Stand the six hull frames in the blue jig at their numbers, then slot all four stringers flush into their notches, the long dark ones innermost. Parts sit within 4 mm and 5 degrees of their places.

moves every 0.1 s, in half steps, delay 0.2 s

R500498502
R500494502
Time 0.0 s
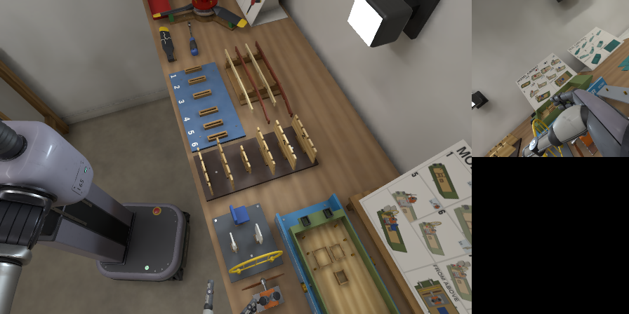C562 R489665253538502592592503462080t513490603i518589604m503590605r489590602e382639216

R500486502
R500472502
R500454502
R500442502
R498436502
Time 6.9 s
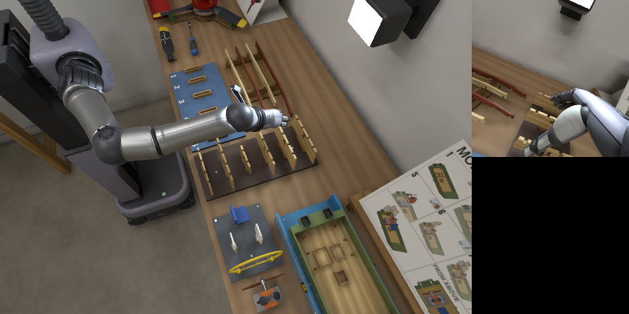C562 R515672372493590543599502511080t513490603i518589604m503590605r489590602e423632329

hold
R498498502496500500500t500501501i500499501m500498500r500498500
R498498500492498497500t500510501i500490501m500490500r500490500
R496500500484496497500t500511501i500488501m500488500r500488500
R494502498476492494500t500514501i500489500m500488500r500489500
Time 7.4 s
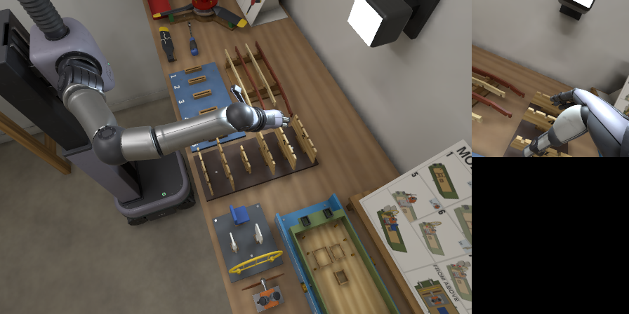C562 R515672372494591542599501511080t513491604i518588605m503588605r490588602e423632329

R494504496468490493500t500512500i500490500m500488500r500488500
R494506496464488493500t500512500i500489500m500488500r500488500
R494506496461488491500t500511500i500489500m500488500r500488500
R492508495459488491500t500511500i500489500m500488500r500488500
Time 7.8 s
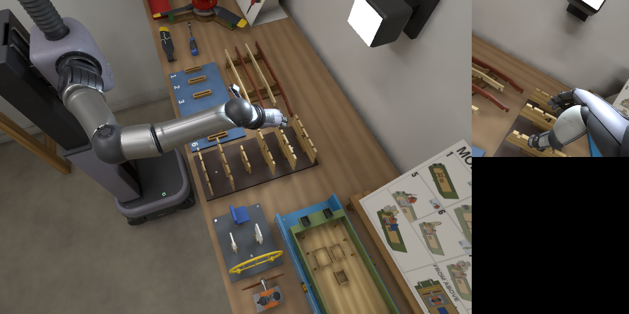C562 R514673370495596528599500516053t513507605i518572606m503572605r490573602e423631330

R492506495459488491500t500510500m500492500r500495500
R491508493459488491500t500503500i500494500m500495500r500495500
R493506493459488491500t500503500i500496500m500497500r500496500
R493508493457488490500t500502499i500497499
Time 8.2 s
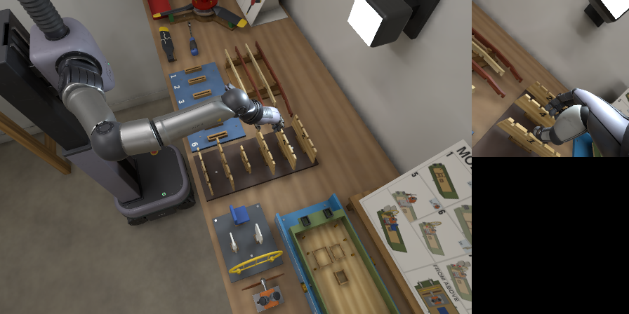C562 R514674368499600505597500523028t513519605i518560606m503559605r490561602e423629330

R492508495457488490500t500508498i500495499m500497499
R492510495459488491500t500502500i500498500m500499500
R492514495462488493500t500505499i500497499m500498499
R492518495466490493500t500498501i500502500m500501500
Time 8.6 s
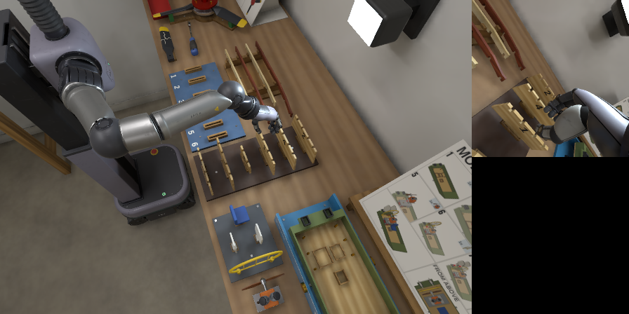C562 R513676366506598480595501530019t513524604i518555605m503556605r490557602e423627331

R494524498472492496500
R496526500480494496500
R496526500
R498522502
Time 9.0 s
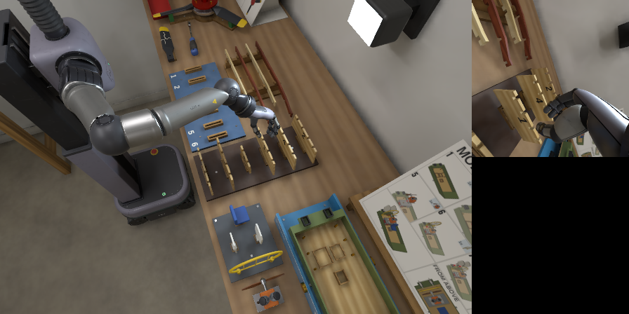C562 R512679365511592462594503535021t513523604i518556605m503557605r490557602e424626332

R498518502
R498514500
R498510500
hold
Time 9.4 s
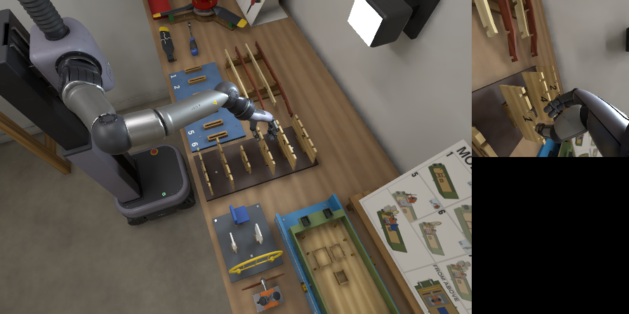C562 R512683365512591459593504536021t513523605i518556605m503557605r490557602e425626332

hold
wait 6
R500502502
R500510502
R500522502e502512498
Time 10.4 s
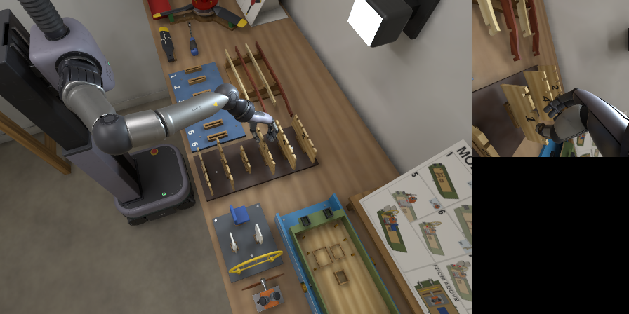C562 R512684364512591459593504536021t513523605i518556605m503557605r490557602e425626332

R498532502
R498538502498500498500
R500538504
R500532504
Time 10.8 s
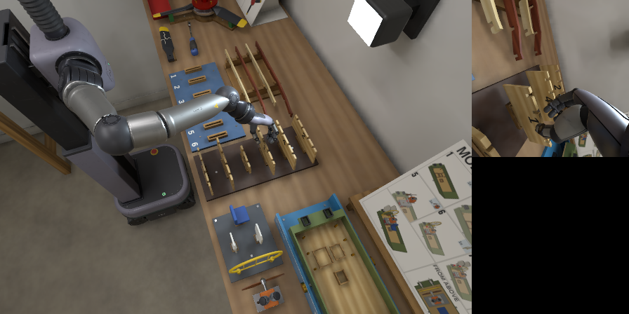C562 R512689364512591459593504536021t513522605i518556605m503557605r490557602e426628333

R500524504500500500500
hold
hold
hold
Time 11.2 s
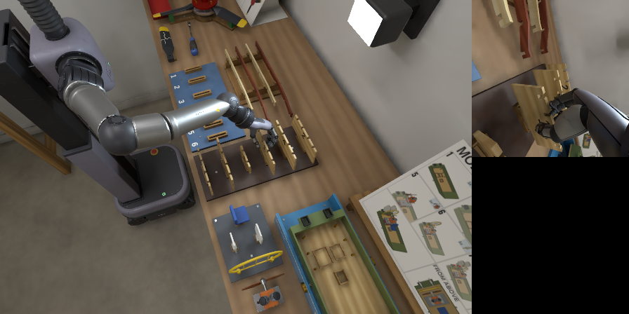C562 R512694365512590459593504536021t513522605i518556605m503557605r490557602e427629334

hold
Rt500507500i501497500m500497500r500498500
Rt501508500i501494499m500494498
Rt501509499i500494498
Rt501510498i500494498m500494497
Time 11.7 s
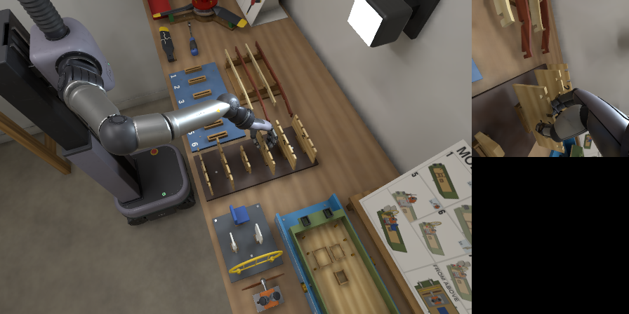C562 R512694365512590459593504536014t513527605i518554605m503554604r490556602e427629334

Rt501510498i500495499m500495498
Rt501509498i500496499m500495498
Rt501511496i499495498m500495498
Rt501513495
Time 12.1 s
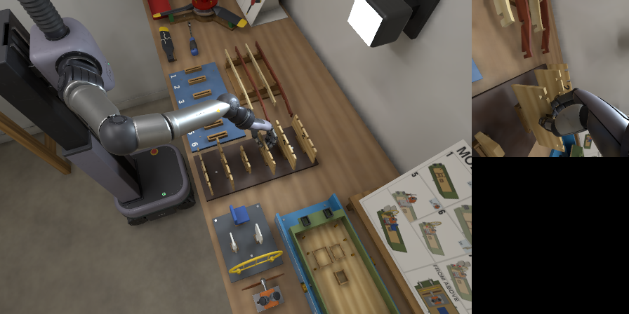C562 R512694365512590459593504536002t514534604i519549604m503549602r490555602e427629334

Rt501513495
Rt500514494
hold
Rt500515493
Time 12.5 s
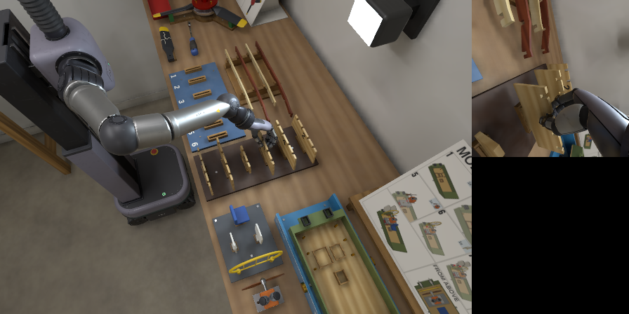C562 R512694365512590459593504536001t514535604i518550603m503549602r490555602e427629334

hold
hold
R498494502
R498486502
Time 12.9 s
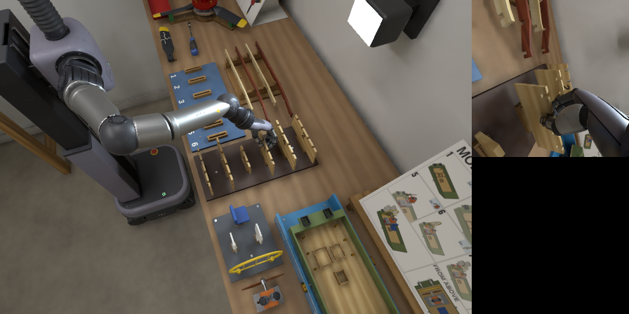C562 R512694365512590459593504536001t513536603i518550604m503549602r490555602e427629334

R498466502
R498446502
R498420504500498500500
R493404509500496500500
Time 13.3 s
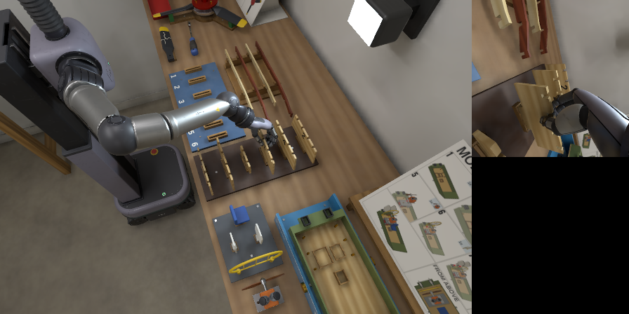C562 R512690365512590459593504536001t513536603i518551604m503549602r490555602e426628333

R482402523500490500500
R471410540500482500500
R455434561498472500500
R444456576498462502500e483502487
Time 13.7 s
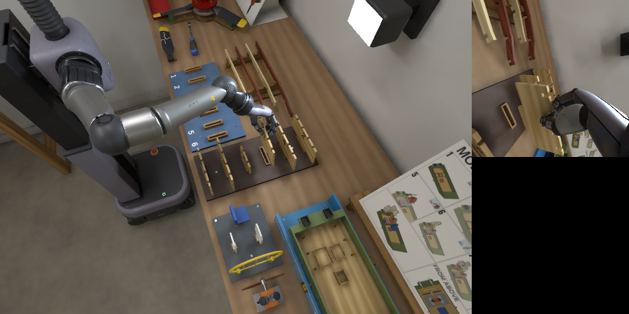C562 R510675368514591460591503541001t513537603i518551604m503549602r490555602e423625331

R433476587498456502500e487510487
R430486593498454502500
R428494594498454500500
R428498596500454502500
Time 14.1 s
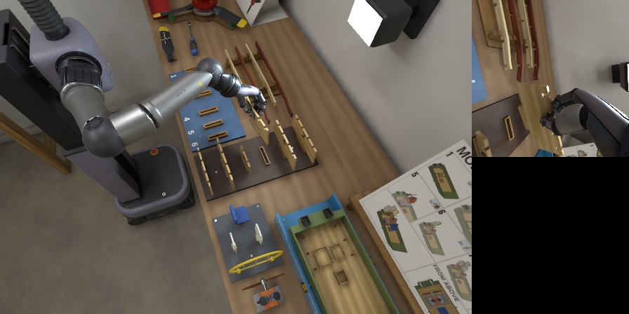C562 R500669381523590463579505561001t513537603i518551604m503549602r490555602e420625329

R428500596500452502500
R428498596500452502500
R428498594500452502500
R428498594500452502500
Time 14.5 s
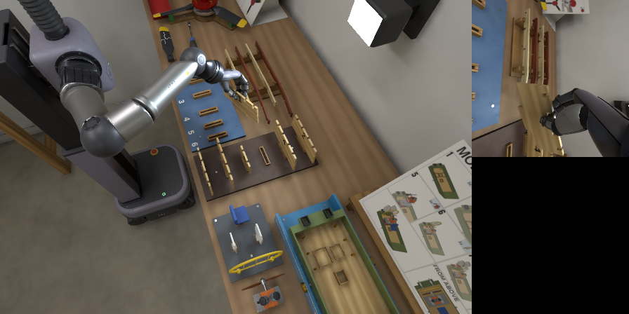C562 R488669398532590470559506581001t513537603i518551604m503549602r490555602e420624330

R430500595498452502500
R430500595498452502500e520476526
R430500595498454502500
R430500595500454502500
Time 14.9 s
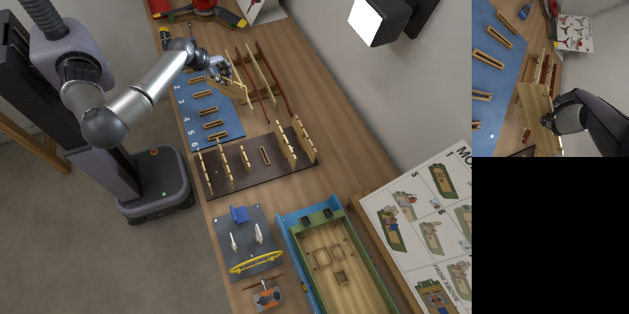C562 R477668414539590479534507594001t513537603i518551604m503549602r490555602e423619334

R430498595500452502500
R430498595500452502500
R430500595500452502500
R430504595500454500500e533476561
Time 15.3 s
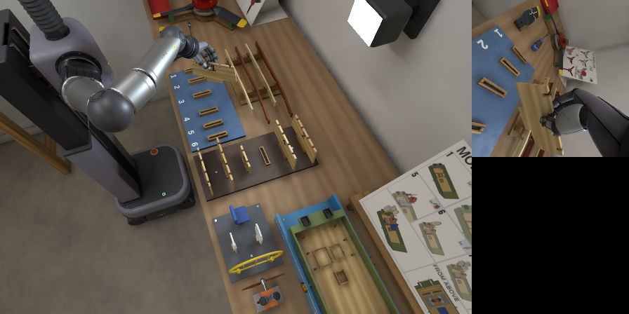C562 R465668431542590490507508599001t513537603i518551604m503549602r490555602e427613342

R430516595500454500500
R430528595500456502500
R430544593500460502500
R432556591500466502500
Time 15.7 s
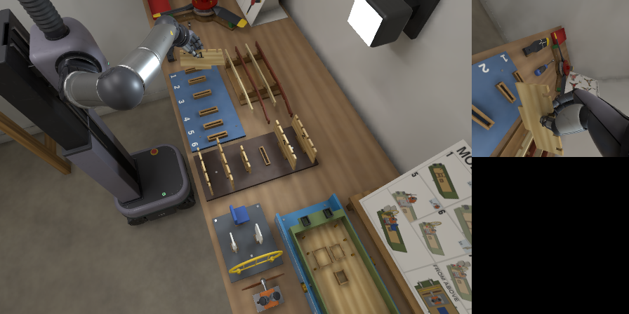C562 R453671447543590501480509598001t513537603i518551604m503549602r490555602e433609353

R441562581500474500500e536500595
R450562568500484500500
R464552547502492500500
R477540530
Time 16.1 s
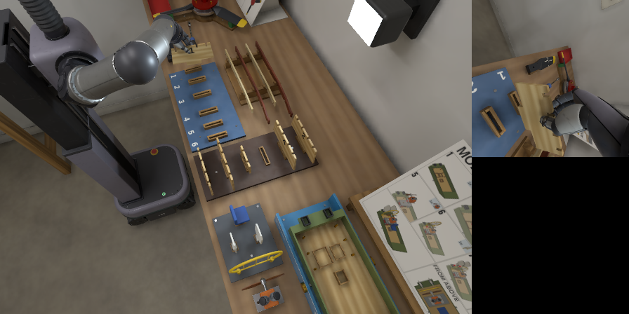C562 R443681461542591507463509593001t513537603i518551604m503549602r490555602e439608370

R489526513
R496516506
R498508502
hold
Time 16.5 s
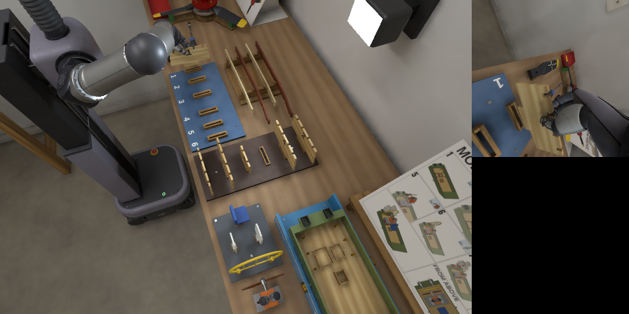C562 R440687465541591509462508592001t513537603i518551604m503549602r490555602e442609376

hold
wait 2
R498502498502498500500
R500504496504496500500
R500510494508492501500
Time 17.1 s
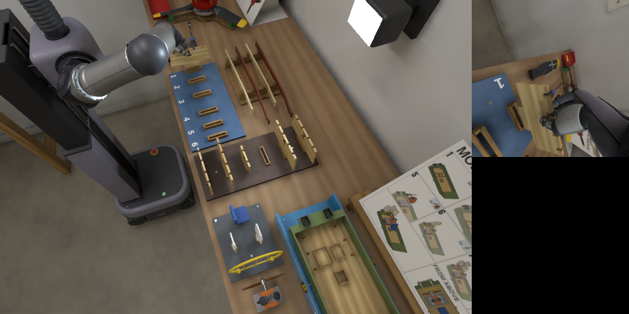C562 R440687465541591509462508592001t513537603i518551604m503549602r490555602e442610376

R502514494508490501500
R500516496508492501500
R500516498
R498516500502498500500
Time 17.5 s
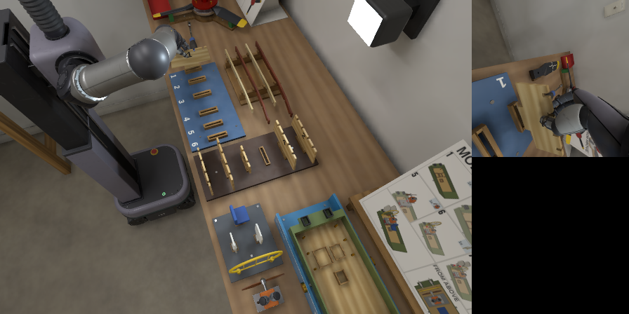C562 R441689464541590515458504591001t513537603i518551604m503549602r490555602e443613373

R498518500
R500520500
R500520500
R500516502
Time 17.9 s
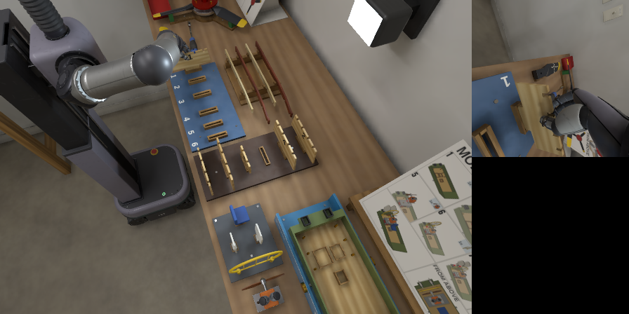C562 R441692464540590517457503590001t513537603i518551604m503549602r490555602e444616372

R498512502
R498506502
hold
R498504500500500500500
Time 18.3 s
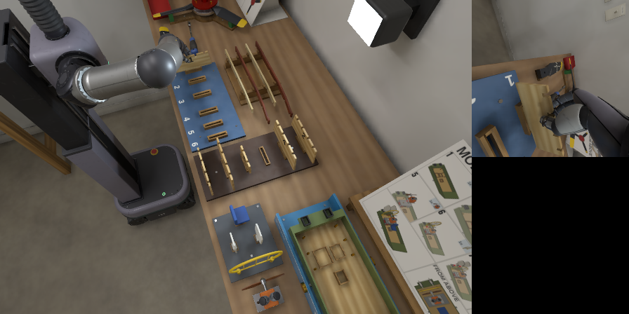C562 R441695464540590517457503590001t513537603i518551604m503549602r490555602e445618373

hold
hold
hold
hold
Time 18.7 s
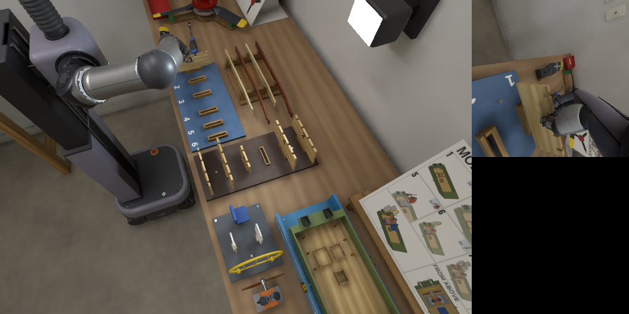C562 R441695464541590517457502590001t513537603i518551604m503549602r490555602e445618372

Rt500507497i500497499m500497499
R498500502t501500500i500499500m500499500
R498494502t500499500i500501500m500501500r500502500
R500484500t500498500i500503500m500503500r500503500
R504468496500502500500t500497500i500504500m500504500r500505500
R513454489500506500500t500497500i500504500m500504500r500502500
R530444474500514500500t500492501i500503501m500503501r500499500
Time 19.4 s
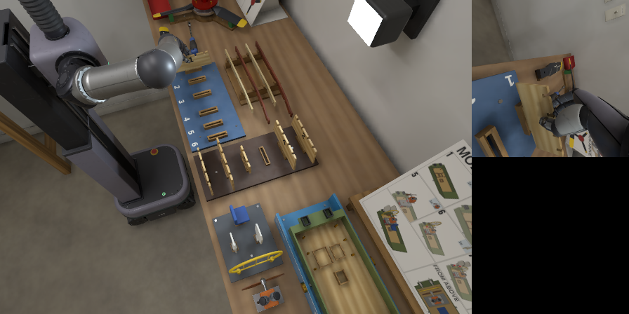C562 R441693464540590517457502590005t513534603i518553604m503552603r490557602e444616372

R547444460498522500500t500491501i500501501m500501502r500498500
R569454443498532498500e469484435
R584468431498540498500t500495500i500499500m501501501
R595482423498544498500
